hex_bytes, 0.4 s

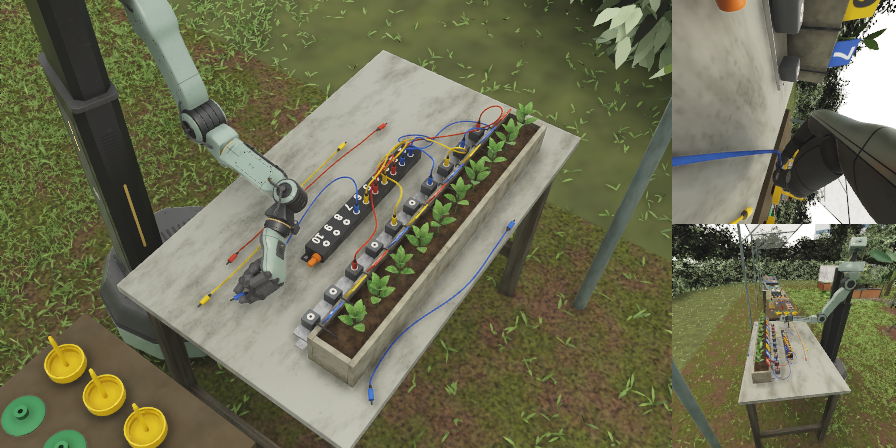R -222 1417 945, -77 51 -39, 44 -3 -90, 0, tips 19 43 148, 21 71 150, 8 53 81, -13 50 72. Base. Camera 2270, 0 77 63, 100 0 0

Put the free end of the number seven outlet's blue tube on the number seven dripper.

657A4C7CFA1DACF96FFFF80D81E8068097F08008007FF7F0800800800800800800
